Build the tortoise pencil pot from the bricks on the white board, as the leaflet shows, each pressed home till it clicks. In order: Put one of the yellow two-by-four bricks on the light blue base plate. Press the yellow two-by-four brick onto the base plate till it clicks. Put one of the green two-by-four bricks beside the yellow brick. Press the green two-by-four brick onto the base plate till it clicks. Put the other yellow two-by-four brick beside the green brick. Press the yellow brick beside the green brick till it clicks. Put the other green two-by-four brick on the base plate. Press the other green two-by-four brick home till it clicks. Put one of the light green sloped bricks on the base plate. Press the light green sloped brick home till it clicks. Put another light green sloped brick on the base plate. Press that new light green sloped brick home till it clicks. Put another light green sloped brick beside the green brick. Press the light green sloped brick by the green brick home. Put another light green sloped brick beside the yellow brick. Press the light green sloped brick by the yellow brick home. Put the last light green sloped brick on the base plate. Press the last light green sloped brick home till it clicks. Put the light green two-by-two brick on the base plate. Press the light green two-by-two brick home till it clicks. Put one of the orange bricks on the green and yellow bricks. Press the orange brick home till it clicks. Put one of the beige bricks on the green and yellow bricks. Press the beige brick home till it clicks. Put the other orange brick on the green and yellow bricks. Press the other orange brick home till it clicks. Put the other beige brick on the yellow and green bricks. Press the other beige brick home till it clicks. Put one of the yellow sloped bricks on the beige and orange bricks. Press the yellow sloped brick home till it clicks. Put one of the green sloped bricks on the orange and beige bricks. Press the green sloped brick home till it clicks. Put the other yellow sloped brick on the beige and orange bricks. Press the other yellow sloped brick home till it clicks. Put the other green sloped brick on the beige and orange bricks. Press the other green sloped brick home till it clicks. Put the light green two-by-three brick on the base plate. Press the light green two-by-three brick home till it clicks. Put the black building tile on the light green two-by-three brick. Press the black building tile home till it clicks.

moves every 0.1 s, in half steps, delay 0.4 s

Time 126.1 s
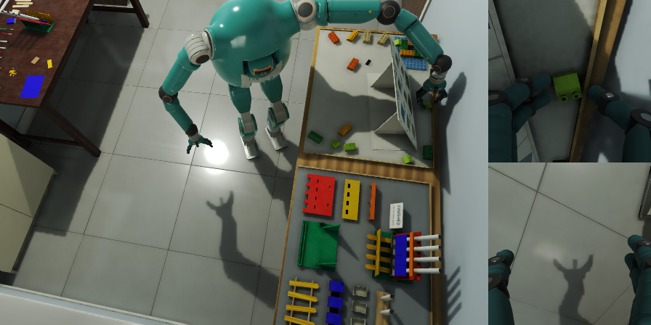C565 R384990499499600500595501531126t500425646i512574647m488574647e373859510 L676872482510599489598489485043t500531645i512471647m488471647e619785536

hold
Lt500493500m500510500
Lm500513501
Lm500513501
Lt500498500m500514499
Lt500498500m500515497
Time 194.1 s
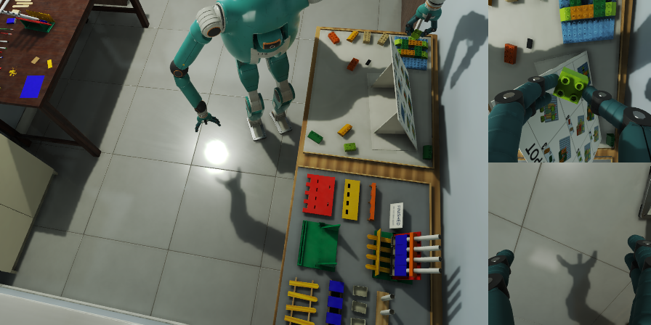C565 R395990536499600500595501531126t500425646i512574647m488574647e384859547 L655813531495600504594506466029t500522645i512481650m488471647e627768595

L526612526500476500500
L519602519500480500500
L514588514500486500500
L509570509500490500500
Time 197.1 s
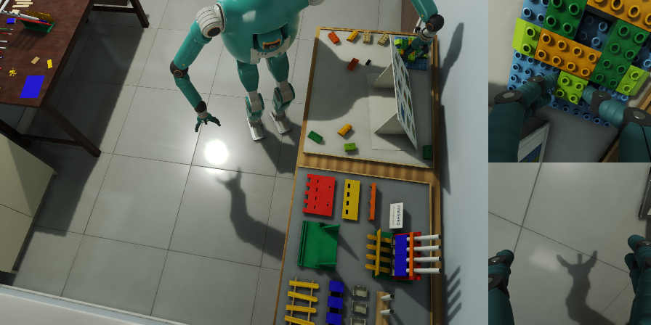C565 R395990536499600500595501531126t500425646i512574647m488574647e384859547 L670871546491599506599508509029t500522645i512480650m488471647e630776590

L495492497t500503500i500496500m500495500
L495476497t500512500i500485498m500489500
L493464497t500520499i500480497m500484500
L484468500498500500500t500516500i500484497m500489500
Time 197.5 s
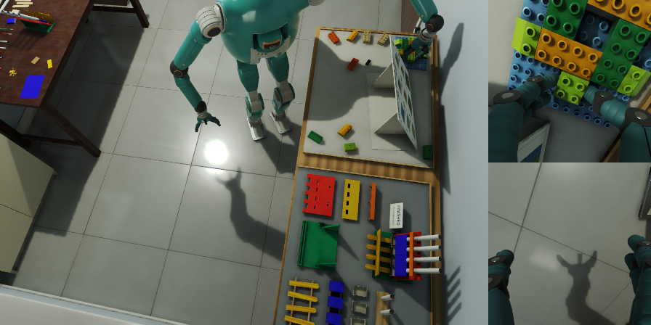C565 R395990536499600500595501531126t500425646i512574647m488574647e384859547 L669872546491599506599508508032t500524645i512479650m488470647e630776590

L474480504494500503500t500507500i500492498m500496500
L465490507492500503500m500503500
L461498508492500501500t500498500m500505499
L468506505494500501500m500504500
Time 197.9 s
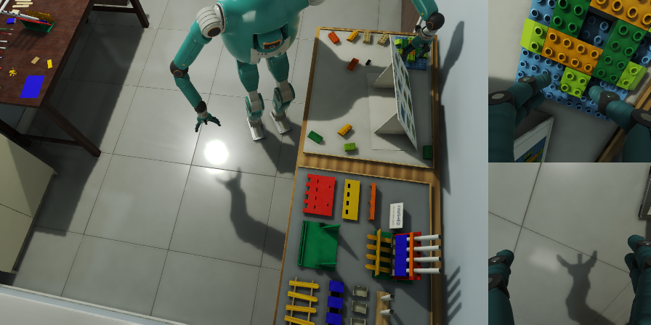C565 R395990536499600500595501531126t500425646i512574647m488574647e384859547 L668867545492599506599508508054t500535646i512468649m488460647e630775593

L482510503496500503500
L494514501m500501500
L500516502
L500518500
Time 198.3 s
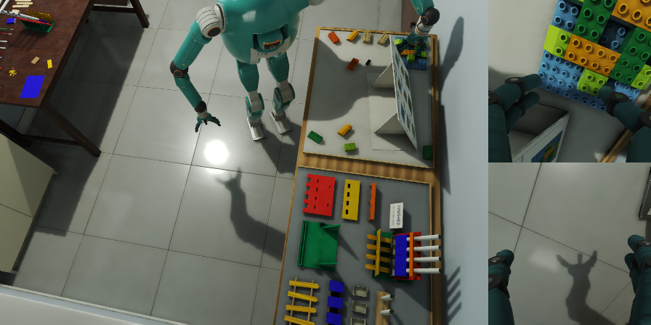C565 R395990536499600500595501531126t500425646i512574647m488574647e384859547 L661865546491600501599509508066t500542645i512460647m488457647e628773601

L502522500
L502526500500500500500
L502526500
L500526500
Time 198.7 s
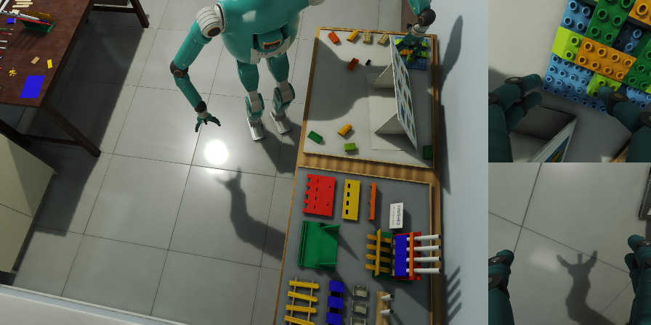C565 R395990536499600500595501531126t500425646i512574647m488574647e384859547 L659867547489599500599511508064t500541645i512460647m488460647e628773601

Lt500504502
L496524501t500506503
Lt500507503
L496520501t500508503
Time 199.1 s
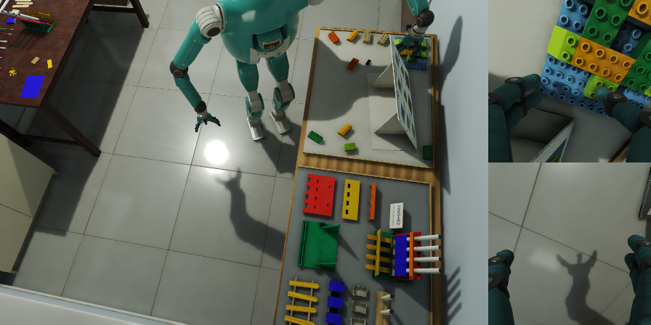C565 R395991536499600500595501531126t500425646i512574647m488574647e384859547 L660869547493600499599507509061t500538644i512460647m488460647e628773601

L494508501t500508503
L494492501t500509503
L496476501t500508502
L500462500
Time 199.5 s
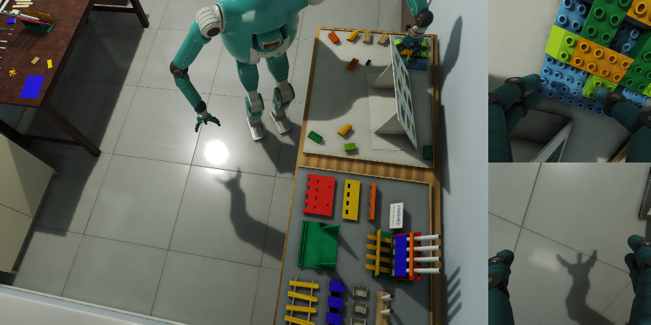C565 R395991536499600500595500531126t500425646i512574647m488574647e384859547 L660869547494600499599506509060t500537644i512460647m488460647e628773601

L500470500t500500499
Lt500496498
Lt500495498
hold
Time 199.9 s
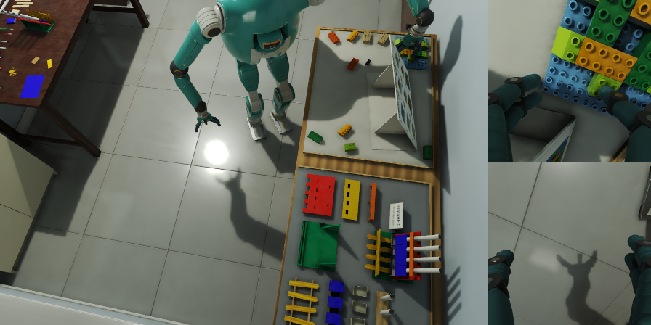C565 R395990536499600500595501530126t500425646i512574647m488574647e384859547 L659867547491600500599509508068t500545647i512460647m488460647e628773602

L494500499
L474500500
L450498503
L422494518
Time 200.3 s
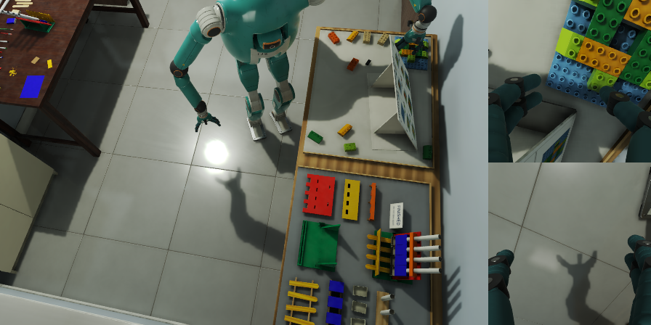C565 R395990536499600500595501531126t500425646i512574647m488574647e384859547 L659863547490600499599510508066t500543646i512460647m488460647e627772604

L402492535
L394492548e467494576
L394492550e464496574
L390492535e470496555
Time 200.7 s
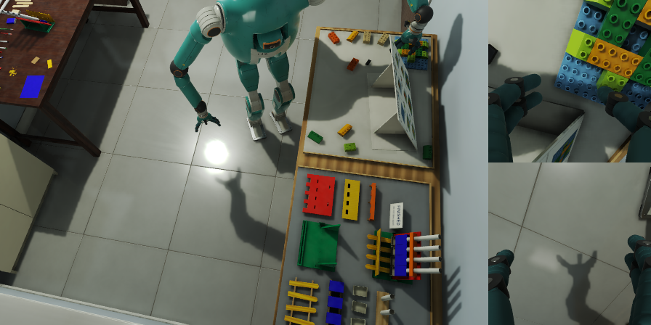C565 R395990536499600500595501531126t500425646i512574647m488574647e384859547 L654863547490600499599510508064t500541645i512460647m488460647e626772606

L388492510e482494529
L397494471e508500485
L408494437e532504443
L419498415e545508410
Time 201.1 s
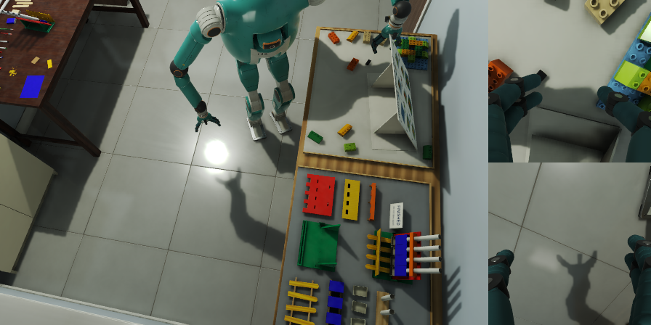C565 R395990536499600500595501531126t500425646i512574647m488574647e384859547 L632861556491600499599509508064t500541645i512460647m488460647e620770622

L424500410
L427506420
L432510435
L448516461
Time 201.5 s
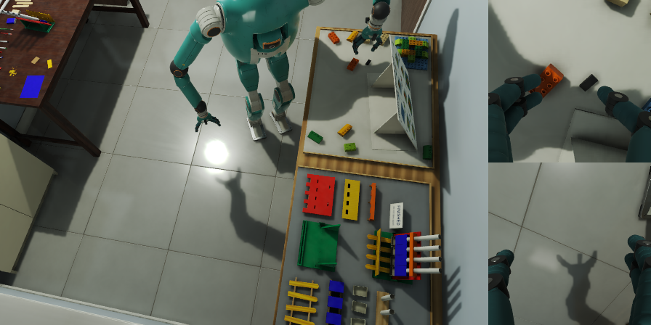C565 R395990536499600500595501531126t500425646i512574647m488574647e384859547 L610859551491600499599509508064t500541645i512460647m488460647e620770620

L465518479
L481512493
hold
hold
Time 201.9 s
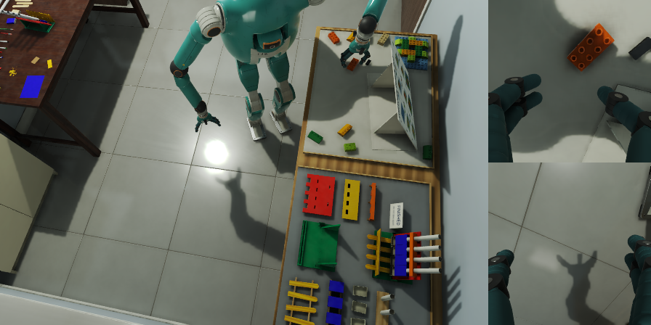C565 R395990536499600500595501531126t500425646i512574647m488574647e384859547 L594860535490600500599510508064t500541645i512460647m488460647e628772598

hold
B497500500
B488502500
B476505499
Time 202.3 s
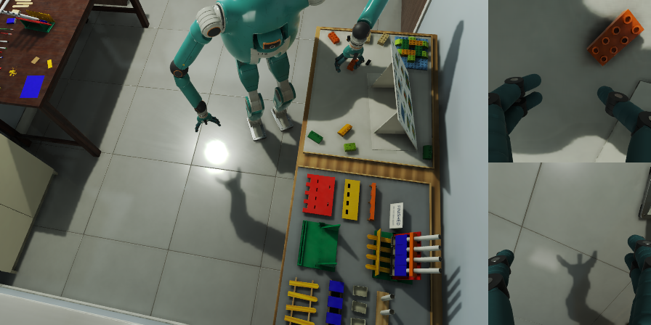C565 R395990536499600500595501531126t500425646i512574647m488574647e384859547 L589862532490600499599510508064t500541645i512460647m488460647e629773591

B463508499
B452510499
B443512499
B439513498
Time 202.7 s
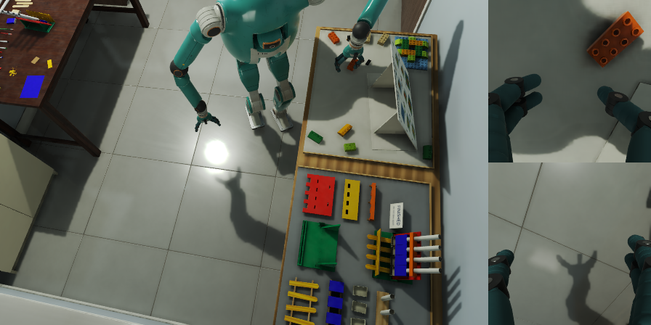C565 R395990537499600501595501531126t500425646i512574647m488574647e384859548 L589863533490599500599510508064t500541645i512460647m488460647e629773594

B437514498
B440513498
B443512499
B450510499
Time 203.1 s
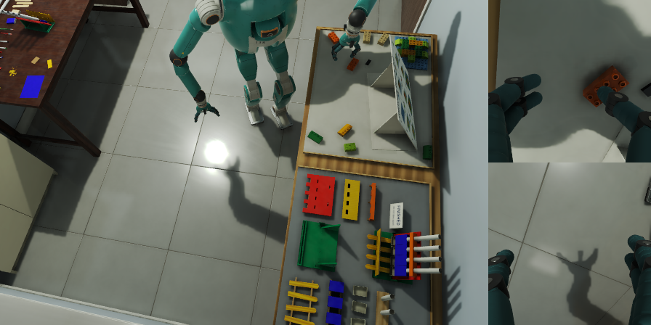C565 R393990557499600500595501530126t500425646i512574647m488574647e382859568 L587862553490599499599510508064t500541645i512460647m488460647e627773613

B459508499
B471506499
B485504499
hold
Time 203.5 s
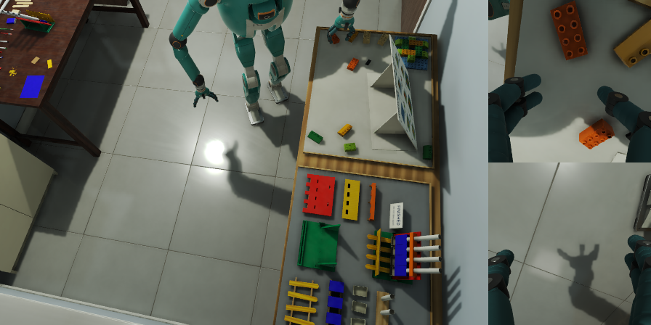C565 R390990585499600500595501530126t500425646i512574647m488574647e379859596 L584862579490599499599510507064t500541645i512460647m488460647e625773639

hold
hold
hold
hold
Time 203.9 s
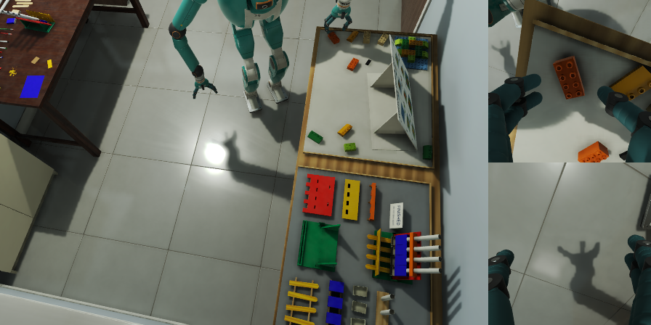C565 R388990599499600500596501529126t500425646i512574647m488574647e378859610 L583862593490599499599510507064t500541645i512460647m488460647e623773652

hold
hold
L500500500500518500500t500497500i500503500m500503500
L498500502500540498500t500489500i500511500m500511500
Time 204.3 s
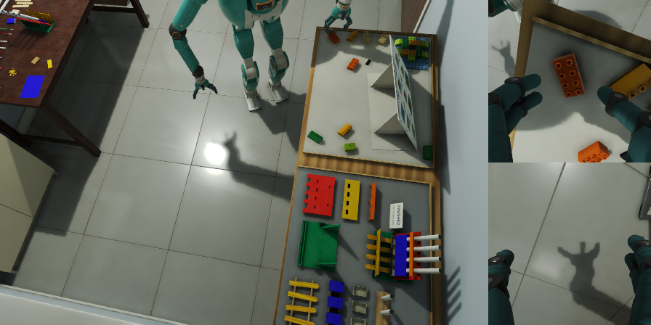C565 R389990598499600500596501529126t500425646i512574647m488574647e378859609 L583862592490599499599510507064t500541645i512460647m488460647e623773651

L498500502500562498500t500492499i500506499m500506499
L498498502499578496500t500498500i500502500m500502500
L498500502499586496500t500498500i500502500m500502500
L498500502499588496500t500485497i500512498m500512498
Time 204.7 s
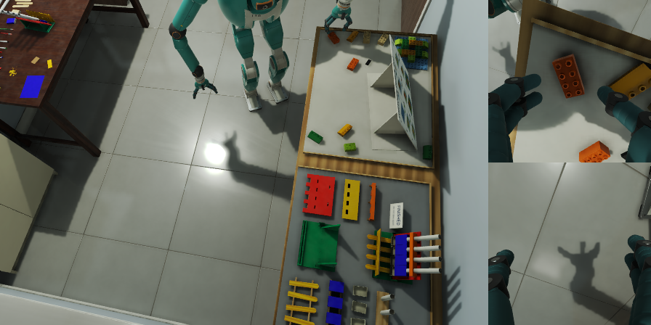C565 R389990598499600500596501529126t500425646i512574647m488574647e378859609 L583862592490599500599510502064t500541645i512460647m488460646e623773651

L498502500500588498500t500497500i500503500m500503500
L498502500498590498500t500492499i500507499m500506499
L498504500496590499500t500505502i500498501m500497501
L500502502496588499500e497498492
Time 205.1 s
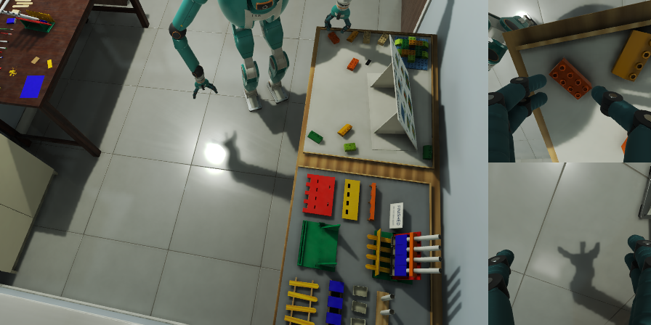C565 R389990598499600500596501529126t500425646i512574647m488574647e378859609 L583862593493600504587508451051t500534645i512466647m488466646e624773649

L500502500498588498500m500498501
L500502500498588498500t500502500
L500504502498588500500
L500502502496590501500
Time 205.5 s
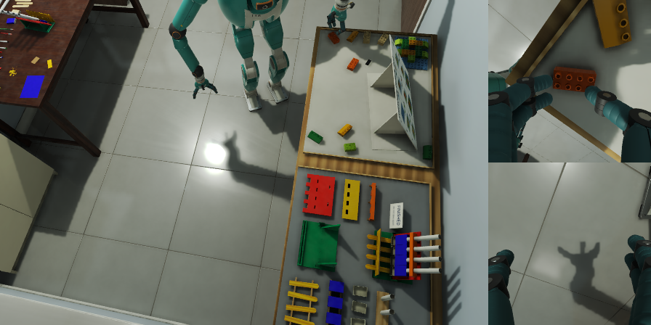C565 R389990598499600500596501529126t500425646i512574647m488574647e378859609 L582863593497600505538506408036t500526645i512473646m488473646e624774646

L500502500496590501500
L500504500498586500500
L500504500498578502500
L500504500498570502500
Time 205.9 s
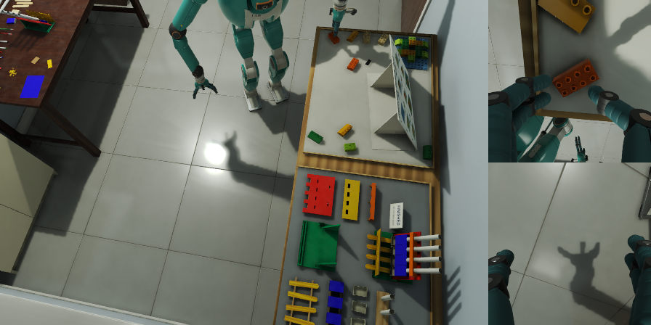C565 R389990598499600500596501529126t500425646i512574647m488574647e378859609 L582863593501600504474504403042t500530646i512471647m488470647e624774646

L500502500498554502500
L500502500500536500500
L500500500500518500500
hold
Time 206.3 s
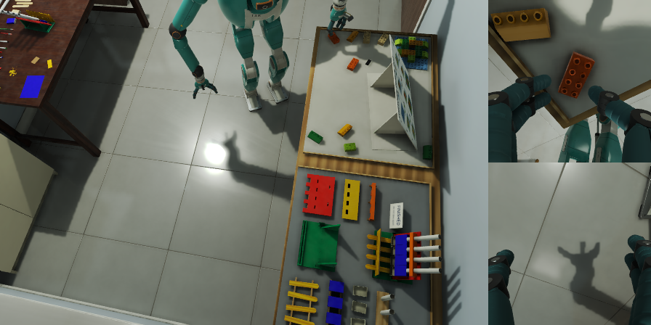C565 R389990598499600500596501529126t500425646i512574647m488574647e378859609 L582864593501600501422501437042t500530645i512471647m488471647e624775647

hold
L500500500500500500500
L500502500e497494494
L497512494500496500500
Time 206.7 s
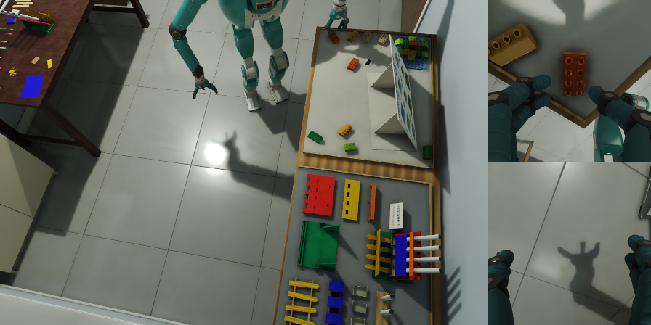C565 R389990598499600500596501529126t500425646i512574647m488574647e378859609 L582864593500600500407500462042t500530645i512471647m488471647e624775647

L494524487500492500500
L495536491
L499538494500496500500
L500532498
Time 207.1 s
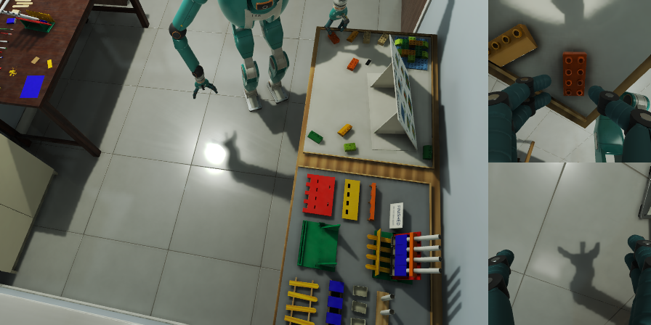C565 R389990598499600500596501529126t500425646i512574647m488574647e378859609 L582865593500600500407500463042t500530645i512471647m488471647e624774647

L500522500
hold
L500504500
hold
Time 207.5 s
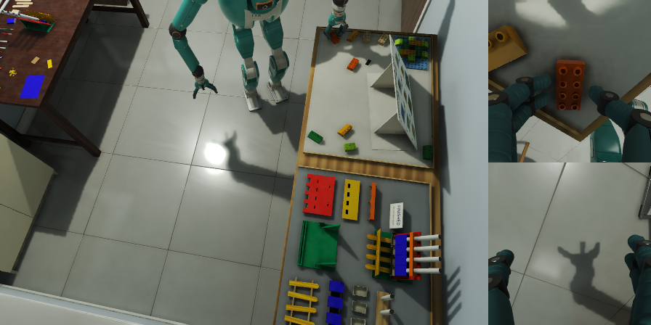C565 R389990598499600500596501529126t500425646i512574647m488574647e378859609 L581872591500600500409500459042t500530645i512471647m488471647e624777641

L500500500
hold
hold
Lt500495500i500505500m500505500
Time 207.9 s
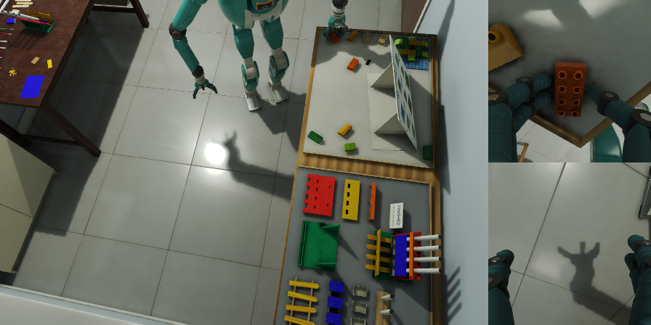C565 R389990598499600500596501529126t500425646i512574647m488574647e378859609 L581874591500600500409500459042t500530645i512471647m488471647e624778640

hold
Lt500495500i500505500m500505500
Lt500495500i500505500m500505500
Lt500495500i500505500m500505500
Lt500495500i500505500m500505500
Lt500499500i500501500m500501500
Lt500487496i500510497m500509497
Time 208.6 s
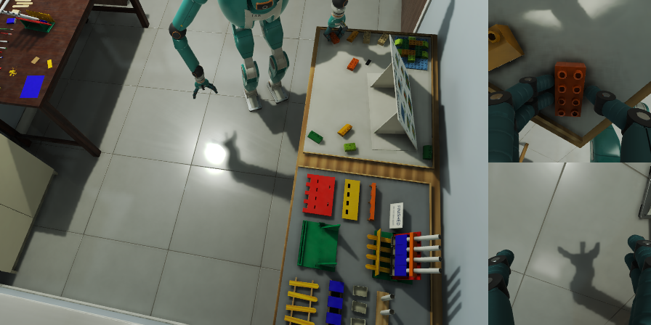C565 R389990598499600500596501529126t500425646i512574647m488574647e378859609 L581874591500600500409500459034t500526645i512475647m488475647e624778640

Lt500476489i500519493m500518493
Lt500468483i500525489m500525489
L500494500i500525489
L500486500i500526489m500526490
L500470500t500470485
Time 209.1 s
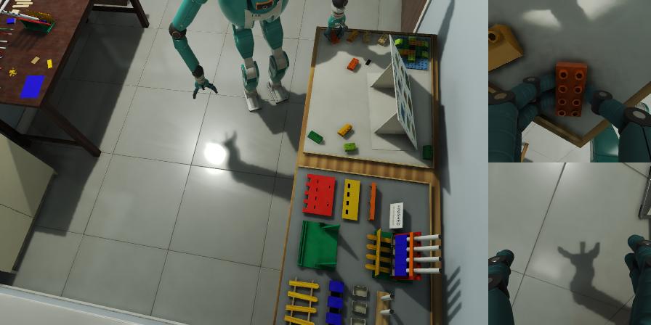C565 R389990599499600500596501529126t500425646i512574647m488574647e378859609 L581874591500600500409500459027t500522646i512478647m488478647e624778640

L500454500
L498442500
L498436500
L500440500
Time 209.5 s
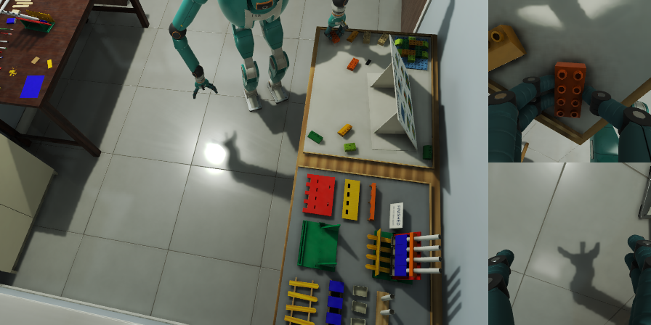C565 R389990598499600500596501529126t500425646i512574647m488574647e378859609 L581872592500600500409500459025t500521644i512479647m488478646e624777641

L500452500
L498470500
hold
L500498500
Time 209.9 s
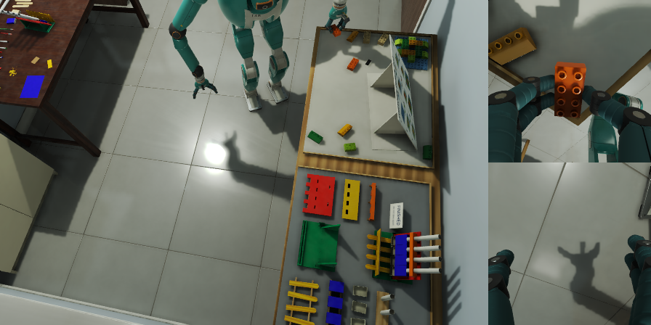C565 R389990598499600500596501529126t500425646i512574647m488574647e378859609 L581859591500600500409500459025t500520644i512479647m488478646e624773646

hold
hold
B505501500
B517504501
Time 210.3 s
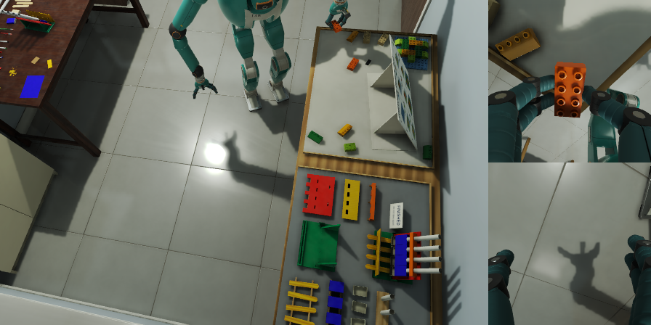C565 R389990599499600500596501529126t500425646i512574647m488574647e378859609 L581854591500600500409500459025t500520644i512479647m488478646e623772649

B531507502
B541510503
B541510503
B532508502
B516504501
hold
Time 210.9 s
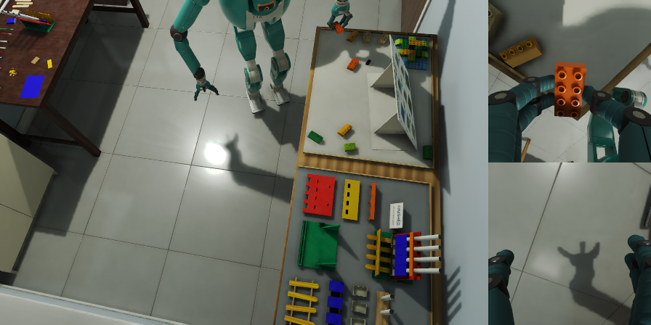C565 R392990593499600500595501530126t500425646i512574647m488574647e381859603 L584854587501600500409500458025t500520644i512479647m488478646e627772644

hold
hold
hold
hold
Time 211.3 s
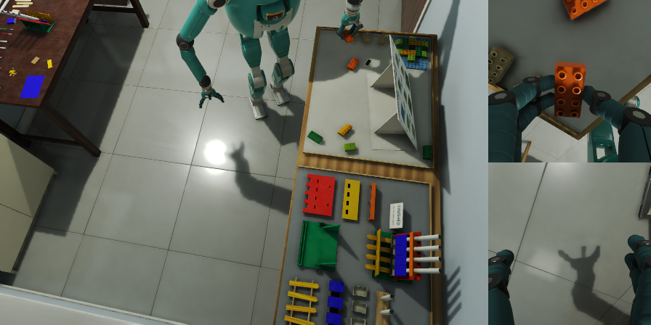C565 R400990579499600501595501530126t500425646i512574647m488574647e389859590 L593855574500600501409500458025t500520644i512479647m488478646e634772632

hold
hold
L525500494500484500500
L553502488500466500500
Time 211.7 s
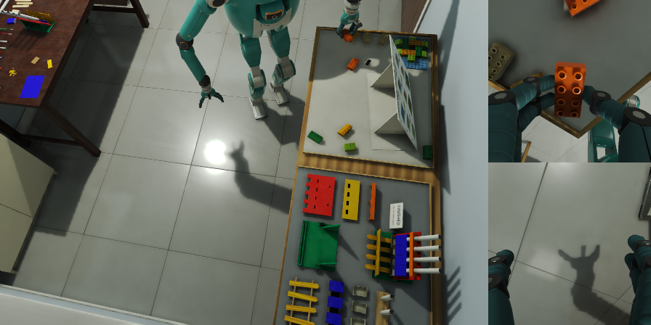C565 R399990580499600500595501530126t500425646i512574647m488574647e389859591 L592854575500600500409500458025t500520644i512479647m488478646e634772633

L575500485500444500500
L588500481500424500500
L590498481500412500500
L584498481498412500500
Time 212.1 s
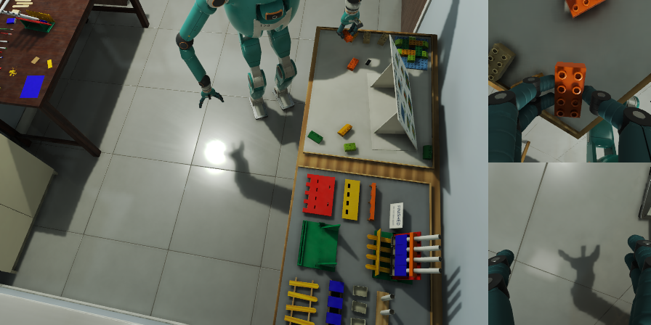C565 R399990580499600500595501530126t500425646i512574647m488574647e389859591 L594854574500600500411500454025t500520644i512479647m488478646e634772634

L578498482498412500500
L574498483500410500500
L573500485500410500500
L573500485500412500500
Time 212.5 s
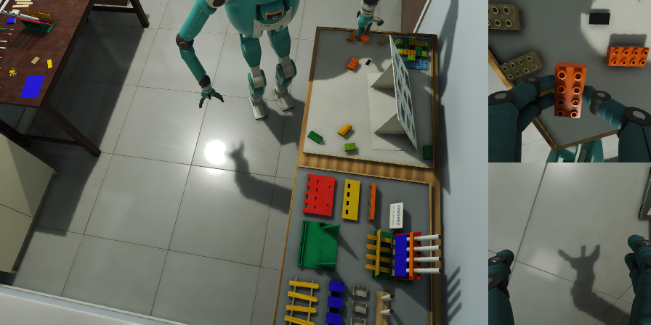C565 R399990580499600500595501530126t500425646i512574647m488574647e389859591 L612854571500600501446500416025t500520644i512479647m488478646e633772638

L574502483500412500500
L574502483500410498500
L578504482500410498500t500471486i500527488m500526489
L582506482500412500500e502504471
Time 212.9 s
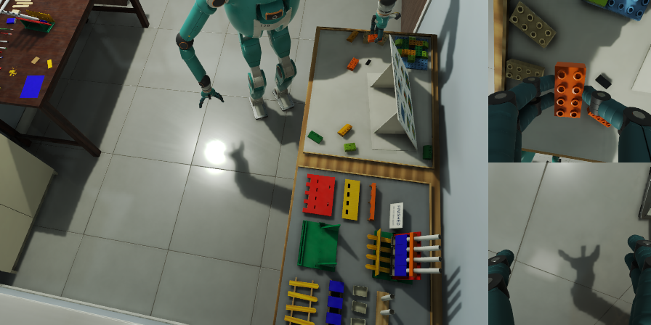C565 R399990580499600500595501530126t500425646i512574647m488574647e389859591 L628854567499600500509500400025t500520644i512479647m488478646e633772638

L582512482500420500500e503506463
L580514482500430498500e502508459
L561520489500450498500e503512465
L541518490500470498500
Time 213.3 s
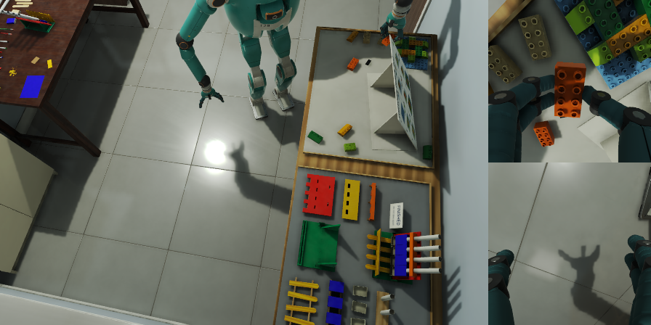C565 R399990580499600500595501530126t500425646i512574647m488574647e389859591 L644855563500600500569500428025t500521644i512479647m488478646e634774634

L519512495500486500500
L506504499
hold
hold
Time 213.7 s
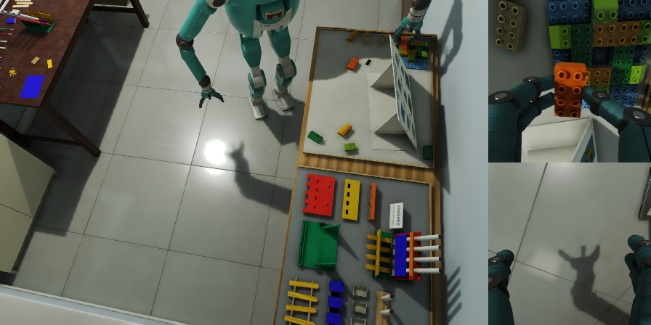C565 R400990580499600500595501530126t500425646i512574647m488574647e389859591 L660858560500600500596500471025t500521645i512479646m488478646e635775626

L507500507502500502500
L514504512503498506500
L512526510503498506500
L505544503
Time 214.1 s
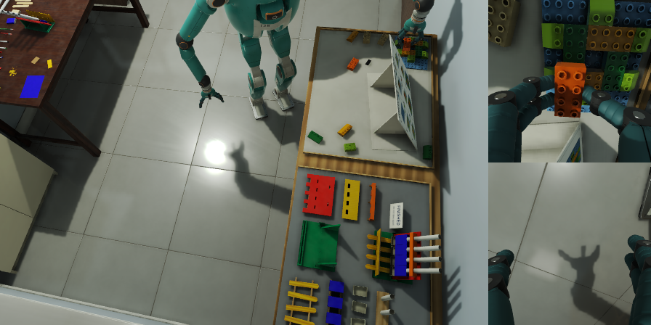C565 R399990580499600500595501530126t500425646i512574647m488574647e389859591 L663859559500600500597500477025t500521645i512479646m488478646e635776624

L500538500
L500520500
L500510500
L500508500
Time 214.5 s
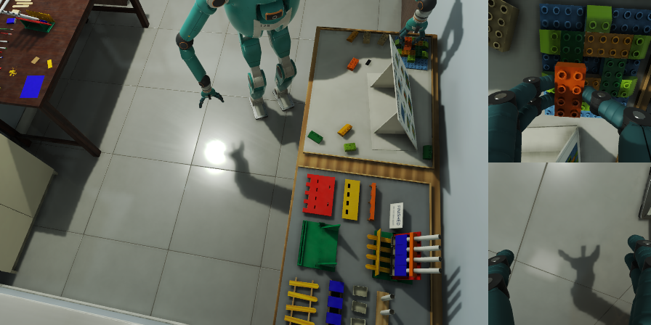C565 R399990580499600500595501530126t500425646i512574647m488574647e389859591 L665861561497600502597503478025t500521645i512479646m488478646e635778623

L500506502
L500506502
L500508502
hold
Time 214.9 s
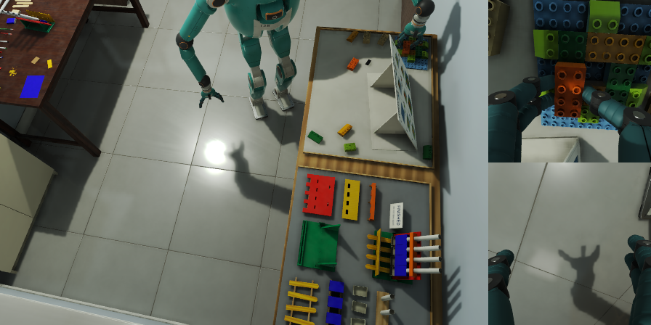C565 R399990580499600500595501530126t500425646i512574647m488574647e389859591 L665867561497600502597504478025t500521645i512479646m488478646e635780621

hold
L500502502
L500496502
L500496502
L500496502498500498500
hold
L500502500
